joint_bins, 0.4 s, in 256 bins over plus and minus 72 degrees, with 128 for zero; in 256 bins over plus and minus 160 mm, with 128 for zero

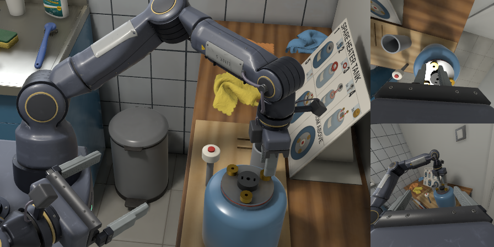R joints 5 -34 -12 143 67 56 81, 300 -138 1173, 63 77 -14, 74 -64 -21, 110. L joints 12 56 59 70 118 -91 53, 564 106 1000, 2 0 -100, 16 -99 0, 30. Torso joints 504. Base. Camera 448 -664 1773, -6 75 -66, 100 10 2

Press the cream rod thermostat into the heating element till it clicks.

128 128 128 128 128 128 129 255 162 108 145 172 121 156 110 152 127 128 128 128
